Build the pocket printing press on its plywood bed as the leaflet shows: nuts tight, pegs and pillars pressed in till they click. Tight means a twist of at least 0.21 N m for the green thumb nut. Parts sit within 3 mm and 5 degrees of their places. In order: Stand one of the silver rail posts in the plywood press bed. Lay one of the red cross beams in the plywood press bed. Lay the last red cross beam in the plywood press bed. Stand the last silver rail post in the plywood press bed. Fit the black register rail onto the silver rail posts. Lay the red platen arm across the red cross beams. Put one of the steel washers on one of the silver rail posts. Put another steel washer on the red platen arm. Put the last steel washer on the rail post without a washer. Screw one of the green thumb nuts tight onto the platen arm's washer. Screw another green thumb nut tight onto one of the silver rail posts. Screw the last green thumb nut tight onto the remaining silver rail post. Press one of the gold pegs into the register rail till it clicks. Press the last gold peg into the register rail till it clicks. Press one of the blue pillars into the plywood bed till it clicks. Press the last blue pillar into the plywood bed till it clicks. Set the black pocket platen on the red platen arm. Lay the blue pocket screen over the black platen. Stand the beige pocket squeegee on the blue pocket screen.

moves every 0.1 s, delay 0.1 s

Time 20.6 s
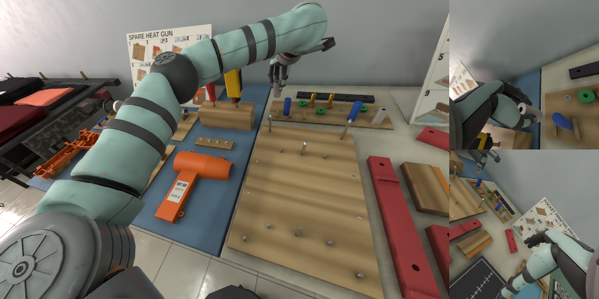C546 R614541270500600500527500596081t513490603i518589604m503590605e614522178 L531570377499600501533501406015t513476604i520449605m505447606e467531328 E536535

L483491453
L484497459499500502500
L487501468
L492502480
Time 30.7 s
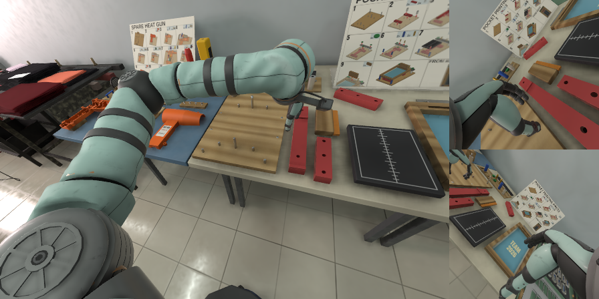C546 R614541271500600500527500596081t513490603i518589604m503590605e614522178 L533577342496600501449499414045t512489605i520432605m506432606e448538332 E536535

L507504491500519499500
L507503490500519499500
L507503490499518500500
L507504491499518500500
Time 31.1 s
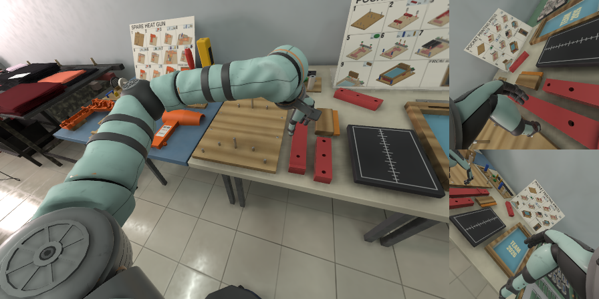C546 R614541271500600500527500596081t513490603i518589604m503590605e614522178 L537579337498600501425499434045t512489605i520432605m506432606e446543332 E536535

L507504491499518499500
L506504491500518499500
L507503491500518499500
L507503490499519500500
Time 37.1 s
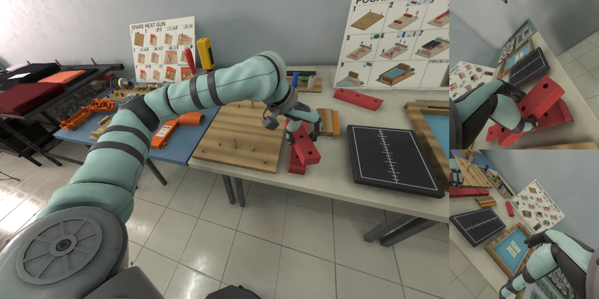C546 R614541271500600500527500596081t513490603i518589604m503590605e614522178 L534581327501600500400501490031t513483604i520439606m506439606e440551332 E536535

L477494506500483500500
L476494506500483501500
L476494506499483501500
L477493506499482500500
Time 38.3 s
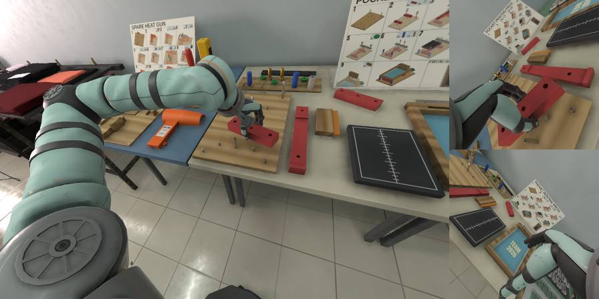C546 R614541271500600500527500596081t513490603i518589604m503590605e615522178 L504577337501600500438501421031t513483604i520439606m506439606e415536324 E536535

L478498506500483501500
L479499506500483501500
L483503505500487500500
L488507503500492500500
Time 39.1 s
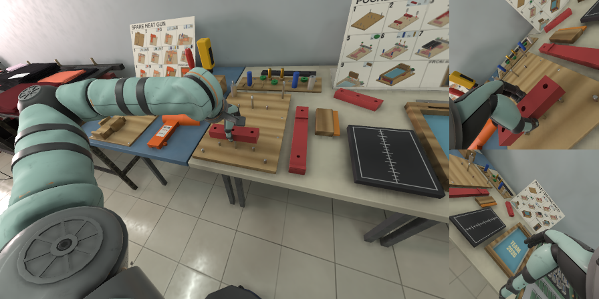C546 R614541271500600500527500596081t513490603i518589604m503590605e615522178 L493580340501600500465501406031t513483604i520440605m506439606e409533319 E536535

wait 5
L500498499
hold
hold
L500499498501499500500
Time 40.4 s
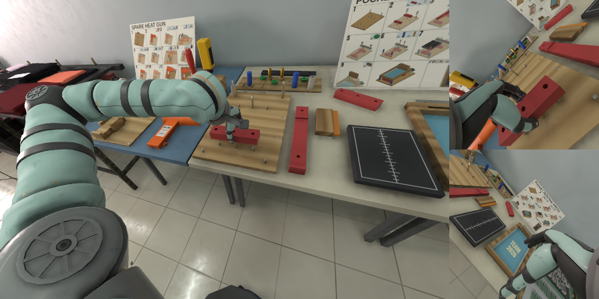C546 R614541271500600500527500596081t513490603i518589604m503590605e615522178 L493582340499600501466501406031t513483604i520440605m506439606e410534321 E536535

L499504499
L499508499
L500511499
L500510499
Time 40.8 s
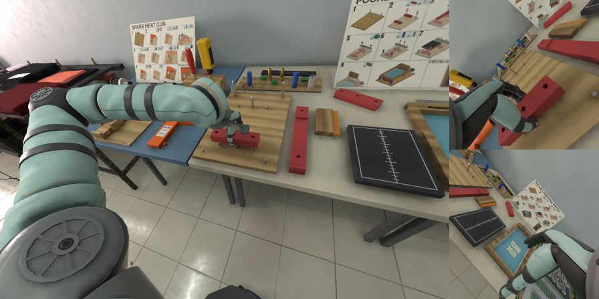C546 R614541271500600500527500596081t513490603i518589604m503590605e615522178 L493585341499600501466501406031t513483604i520440605m506439606e410535321 E536535

L500508499
L499505498
L499504498
L500504499
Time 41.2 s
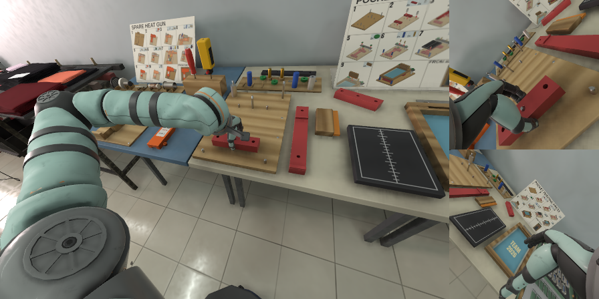C546 R614541271500600500527500596081t513490603i518589604m503590605e615522178 L493589340499600501466501406031t512483604i520440605m506439606e411537321 E536535

L500505499
L499505499
L499504499
L500501499t503486497
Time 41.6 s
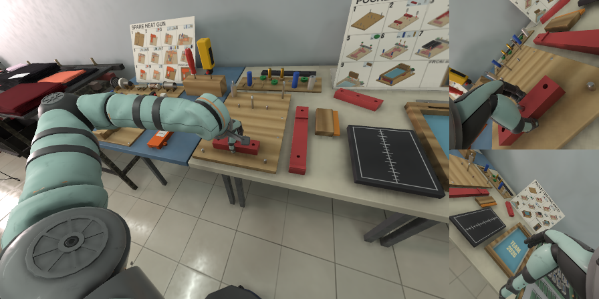C546 R614541271500600500527500596081t513490603i518589604m503590605e615522178 L493592340499600501466501406031t512483604i520440605m506439606e411539322 E536535

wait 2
L500499499t502489498i499505499m499505498
Lt500496500i500502500m500502500
Lt500501500i500499500m500499500
Lt500501500i500499500m500499500
Lt500502500i500498500m500498500
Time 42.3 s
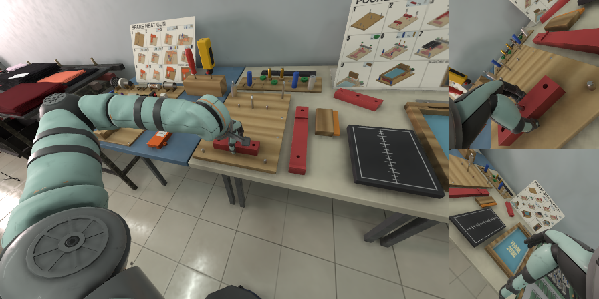C546 R614541271500600500527500596081t513490603i518589604m503590605e615522179 L494593340499600501466501406034t512485605i520438606m506438606e411539322 E536535

Lt500502500i500498500m500497500
Lt500505500i500494500m500494500
Lt501507500i500494500m500494500
hold
Lt500502500
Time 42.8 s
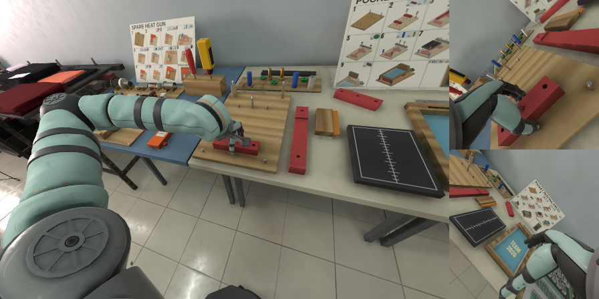C546 R614541271500600500527500596081t513490603i518589604m503590605e615522179 L494593340499600501466501406044t512489605i520433606m506432606e411539322 E536535

L499497499t500499500
L499490499
L499481499
L499473499
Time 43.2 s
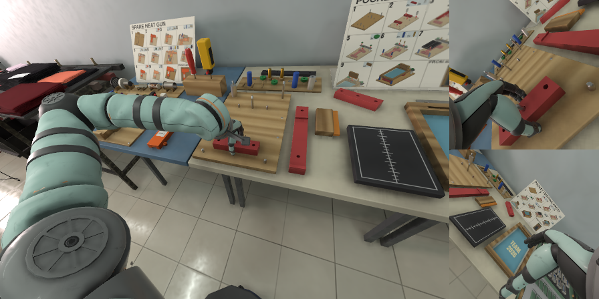C546 R614541271500600500527500596081t513490603i518589604m503590605e615522178 L493592340499600501466501406047t513491605i520431606m506431606e411539322 E536535

L500469500
L500473499
L499479499
L499488500
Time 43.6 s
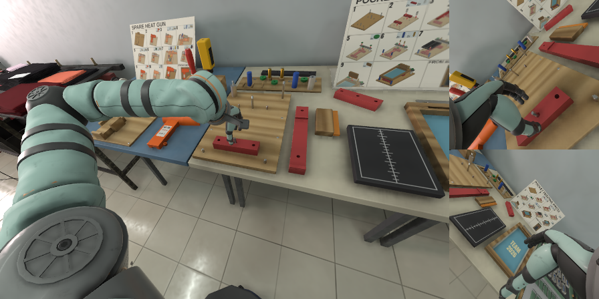C546 R614541271500600500527500596081t513490603i518589604m503590605e615522179 L494581340499600501466501406047t513490605i520431606m506431606e410534321 E536535

L499495500
hold
hold
B500499500
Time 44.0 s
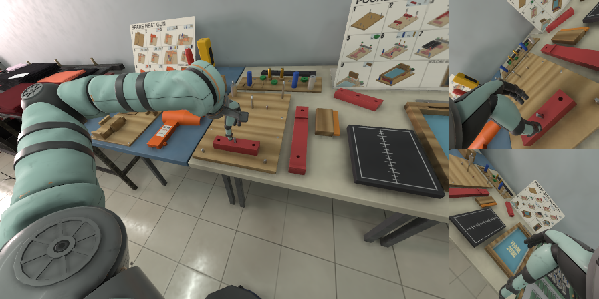C546 R614541271500600500527500596081t513490603i518589604m503590605e615522179 L493577340499600501466501406047t513490605i520431606m506431606e410533320 E536535

B506499496
B517500488
L502500501 B529500480
B540499473
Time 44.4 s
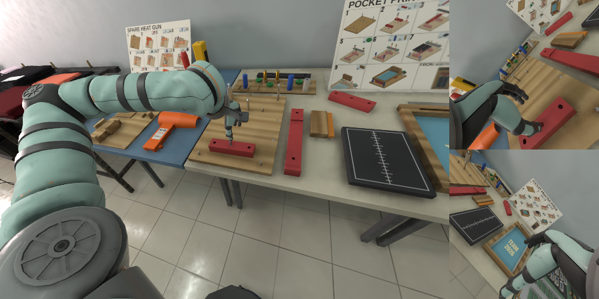C546 R615541271501600501527499596081t513490603i518589604m503590605e616522180 L494577341500600502466502406047t513490605i520431606m506431606e412533323 E536535

B549499467
B554499463
B556499461
L499497497500500500500 B556499461
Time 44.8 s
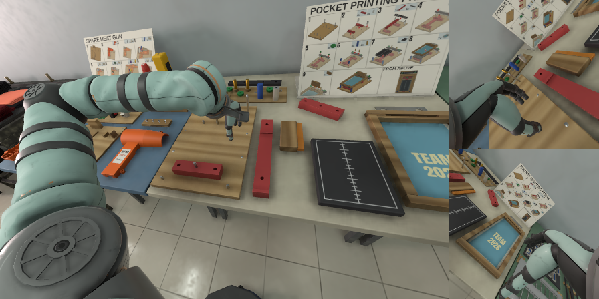C546 R614541271500600500527500596081t513490603i518589604m503590605e613522178 L494577341499600501466501406047t513490605i520431606m506431606e407533317 E536535

B553499464
L499498498 B547499468
B539499474
B528500481
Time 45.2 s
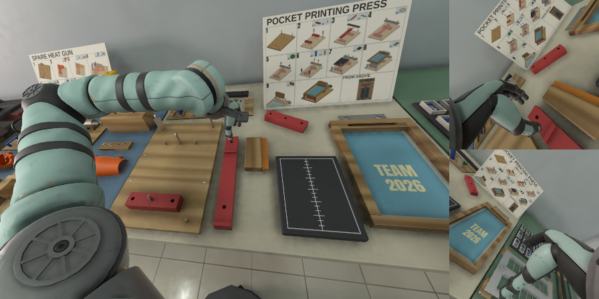C546 R614541270500600500527500596081t513490603i518589604m503590605e613522177 L493577340499600501466500406047t513490605i520431606m506431606e407533317 E536535

B516500489
hold
hold
hold
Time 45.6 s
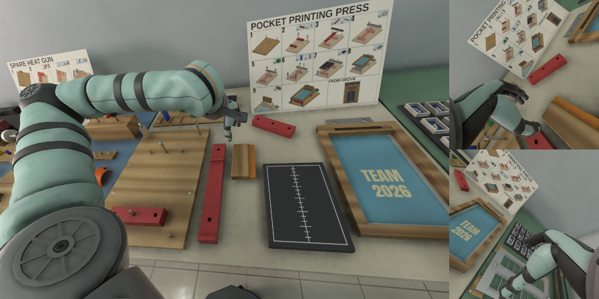C546 R613541270500600500527500596081t513490603i518589604m503590605e614522177 L493577340499600501466501406047t513490605i520431606m506431606e409532319 E536535

hold
hold
hold
hold
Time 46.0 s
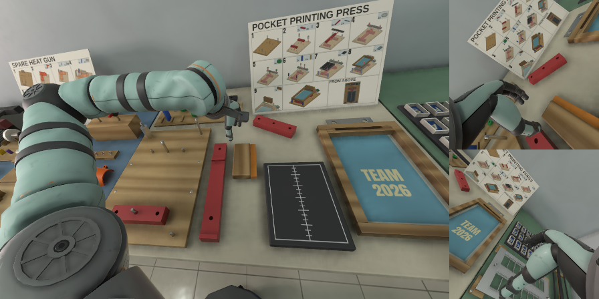C546 R614541271500600500527500596081t513490603i518589604m503590605e615522178 L494577340499600501466500406047t513490605i520431606m506431606e410533320 E536535

hold
L507501504500502500500t500499500i500501500m499501500
L518505511500505500500
L527508517500508500500
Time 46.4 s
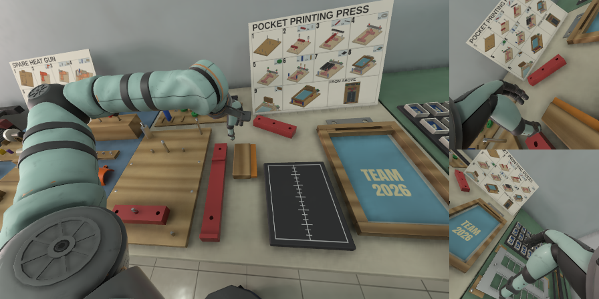C546 R614541271500600500527500596081t513490603i518589604m503590605e615522179 L496578342499600501464500407046t513490605i520432606m505431606e412534322 E536535

L533509520500509500500
L536510521500510499500
L537510521500511499500
L536510521501510499500
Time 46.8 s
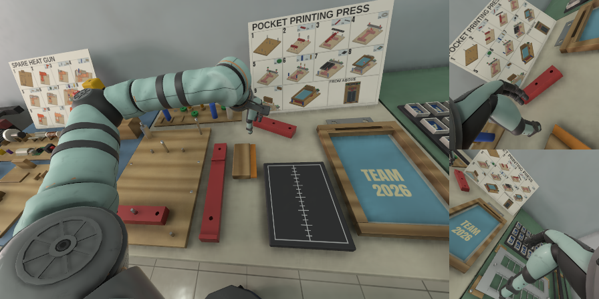C546 R614541271500600500527500596081t513490603i518589604m503590605e615522178 L511583351499600499451499413045t513490605i520432606m505431606e422541328 E536535

R499499499 L534509521501510499500
L528507517501508499500
L520505512501506499500
L510503506
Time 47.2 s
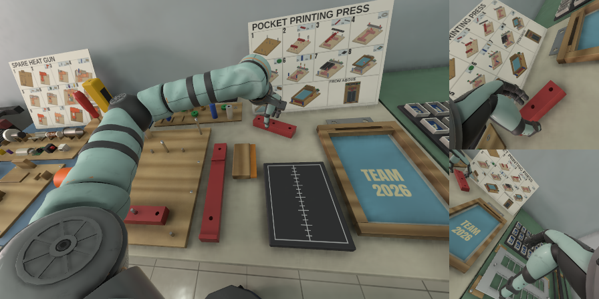C546 R614541271500600500527500596081t513490603i518589604m503590605e614522178 L523587359499600499441499419045t513490605i520432606m505431606e435549331 E536535

L502502501
L499501499
hold
hold
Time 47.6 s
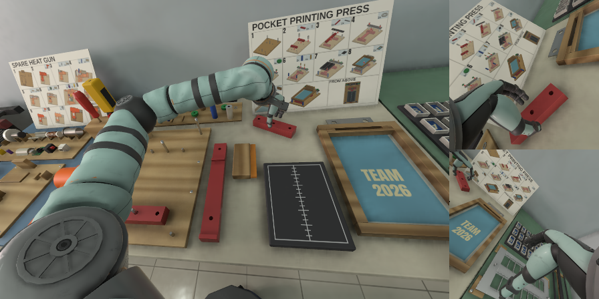C546 R614541271500600500527500596081t513490603i518589604m503590605e615522178 L526589360500600500439500421045t513490605i520432606m505431606e437550332 E536535

hold
hold
hold
L499498500
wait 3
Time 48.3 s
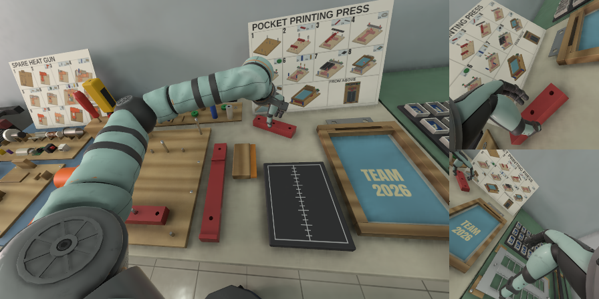C546 R614541271500600500527500596081t513490603i518589604m503590605e615522178 L526589361500600500439500421045t513490605i520432606m505431606e437551332 E536535

L499506501
L499513503
L499515502
L499514500
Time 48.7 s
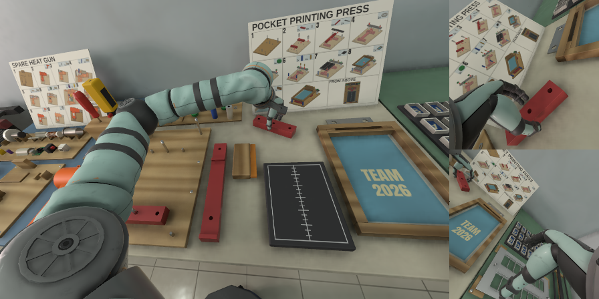C546 R614541271500600500527500596081t513490603i518589604m503590605e615522178 L526593361500600500439500421045t513490605i520432606m505431606e437552332 E536535

L499508500
hold
hold
Lt500498500i500503500m500503500
Lt500495500i500505500m500506500
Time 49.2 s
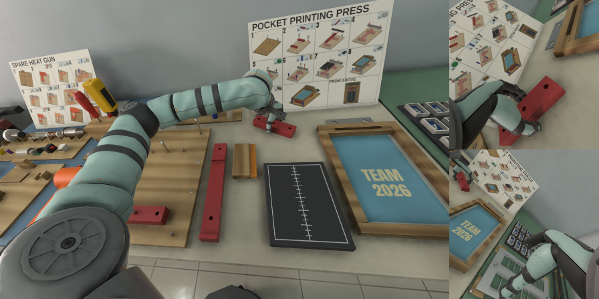C546 R614541271500600500527500596081t513490603i518589604m503590605e615522178 L526596362500600500439500421045t513490605i520432606m505431606e437554332 E536535

Li500505500
Lt500495500i500506500m500506500
Lt500495500i500506500m500506500
Li500503500m500503500
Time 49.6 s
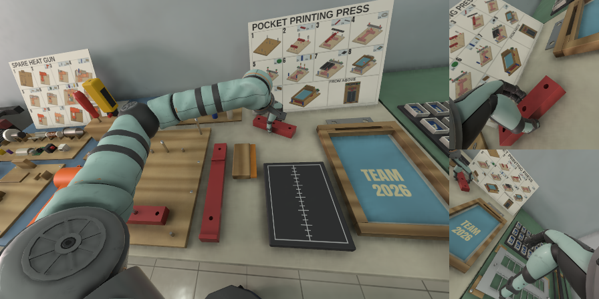C546 R614541271500600500527500596081t513490603i518589604m503590605e615522178 L526596362500600500439500421035t513485605i520438606m505438606e437554332 E536535

Lt500496499m500502498
Lt500490498i499505499m500504498
L499497499t501486497i499507498m500507497
L499491499m500507498
L499485499t501486497i499508498m500508498
L499482499
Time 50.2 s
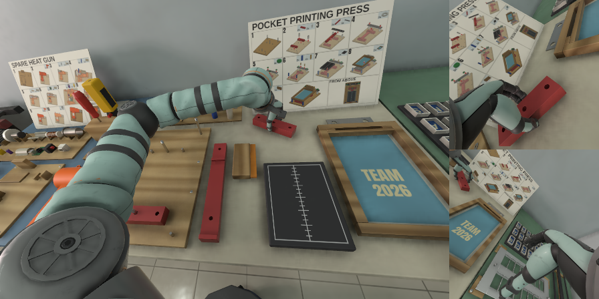C546 R614541271500600500527500596081t513490603i518589604m503590605e614522178 L526594362500600500439500421031t513484604i520440605m505440605e437554331 E536535

L500482499
L500487499
L499493499
L499496499
